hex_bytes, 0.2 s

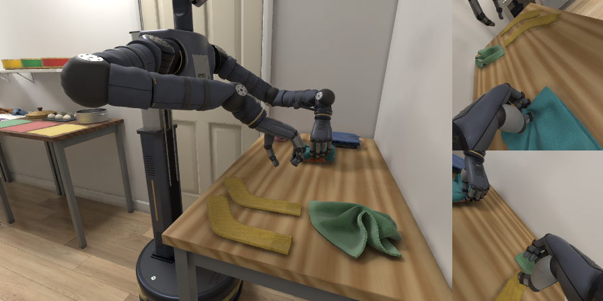R 155 249 637, 17 98 -1, 98 -17 -3, 30, tips 15 24 124, 21 69 125, 4 69 125, -13 70 122, -28 71 109. L 342 339 927, 7 98 17, 37 -19 91, 0, tips 17 -44 122, 22 -61 126, 4 -56 125, -13 -51 121, -28 -53 109. Base. Camera 1172, -1 32 95, 100 2 0

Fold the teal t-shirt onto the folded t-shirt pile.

800800800800800800AF68008008008008008008008008008008008008008008007FB84576A800800800FFF800800800800800800800800800800800800800800800800800800
